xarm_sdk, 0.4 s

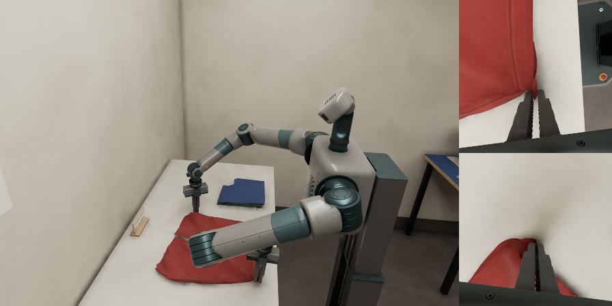R 659 -377 823, 1 0 -100, -88 -47 -1, 3. L 302 64 823, 7 0 -100, -100 0 -7, 10. Base. Camera 347 1053 1869, 8 -90 -42, -99 -10 3
right.set_servo_cartesian([659.3, -377.3, 823.4, -179.7, -0.1, -62.0])
right.set_gripper_position(20)
left.set_servo_cartesian([301.6, 64.3, 822.6, -175.8, 0.2, -90.0])
left.set_gripper_position(64)
base.move(0.0, 0.0, 0.0)

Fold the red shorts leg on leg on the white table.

right.set_servo_cartesian([664.1, -391.6, 839.0, -179.6, 0.1, -52.4])
left.set_servo_cartesian([301.4, 64.6, 822.2, -175.8, 0.2, -90.0])
left.set_gripper_position(38)
